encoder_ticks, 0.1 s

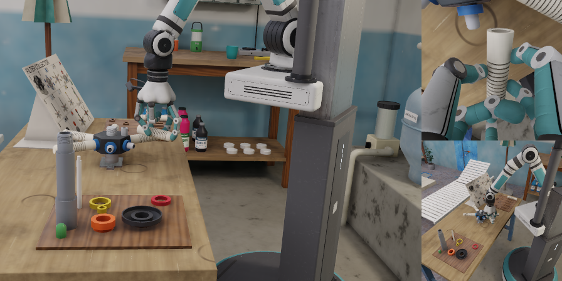R joints -58 27 122 -1 31 -155, 297 372 109, 1 -1 -100, -83 -56 -1, 55, tips 0 -19 146, 42 -12 148, 16 22 148, -36 48 146, 20 7 93. Torso joints 667. Base. Camera -483 1528 482, 44 -85 -27, -88 -47 6
1390,2352,3433,2032,2405,281,55,0,-19,146,42,-12,148,16,22,148,-36,48,146,20,7,93,667,0,0,2048

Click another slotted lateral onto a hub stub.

1361,2399,3407,2041,2380,226,40,0,-3,137,29,-10,145,8,6,140,-25,33,144,20,7,93,667,0,0,2048
